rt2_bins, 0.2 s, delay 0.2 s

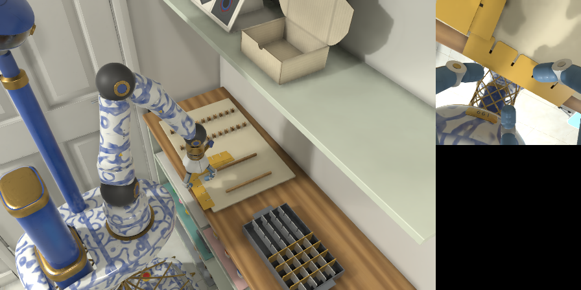R 339 22 65, 3 11 -99, -17 -98 -11, 57, tips 0 -36 139, 31 19 138, -31 18 138. Base. Camera -97 -723 1126, 41 57 -72, 80 -60 -1

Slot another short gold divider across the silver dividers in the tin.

0 128 128 127 128 128 128 152 128 128 128 128 128 128 128 128 128 128 128 128
